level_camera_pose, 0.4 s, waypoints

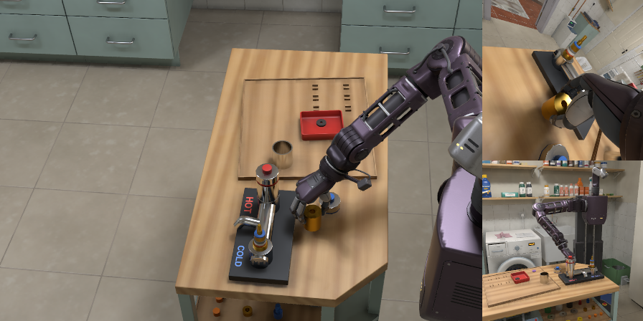R 88 1264 1052, 0 100 0, -95 0 -32, 35, tips 12 15 104, 20 62 105, 5 62 105, -9 36 47, -18 35 42. Base. Camera 1319, -4 72 70, 100 6 0
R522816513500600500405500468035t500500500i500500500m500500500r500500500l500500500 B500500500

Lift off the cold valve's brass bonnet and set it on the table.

R522818513500600500405500468020t501518496i499491498m501492498
